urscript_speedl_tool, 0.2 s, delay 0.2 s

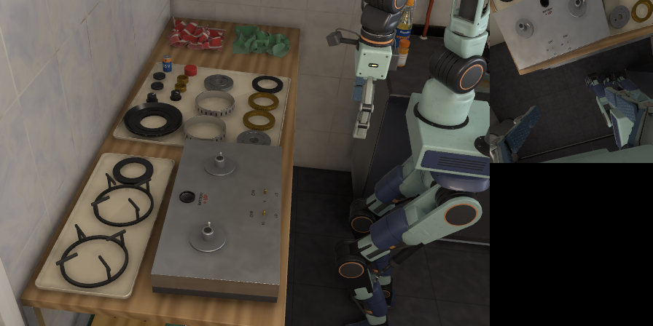R 278 622 950, 0 100 0, 14 0 99, 138. Base. Camera 1785, 3 62 78, 100 -5 0

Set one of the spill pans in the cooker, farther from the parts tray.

speedl(in_tool([0.000, 0.000, 0.000, 0.00, 0.00, 0.00]), a=5)
rq_move(0)
set_base([0.218, -0.097, 0.00])
